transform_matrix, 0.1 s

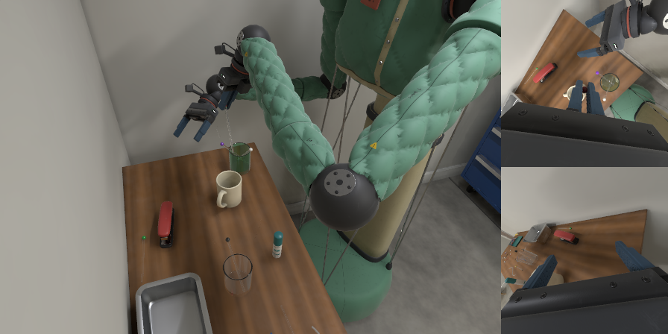R 583 -331 109, 82 37 -43, 22 -91 -35, 110. L 500 -213 265, 33 -23 -92, -94 -16 -29, 9. Camera 936 561 852, -41 -60 -69, -83 56 1
right matrix: 0.521 0.223 0.824 0.583 -0.196 -0.908 0.370 -0.331 0.831 -0.354 -0.429 0.109; gripper: 0.110
left matrix: 0.078 -0.942 0.325 0.500 -0.960 -0.160 -0.232 -0.213 0.270 -0.294 -0.917 0.265; gripper: 0.009

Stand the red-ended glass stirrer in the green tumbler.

right matrix: 0.520 0.224 0.824 0.583 -0.195 -0.908 0.370 -0.331 0.832 -0.353 -0.429 0.110
left matrix: -0.025 -0.950 0.310 0.454 -0.962 -0.061 -0.265 -0.258 0.271 -0.305 -0.913 0.250; gripper: 0.000
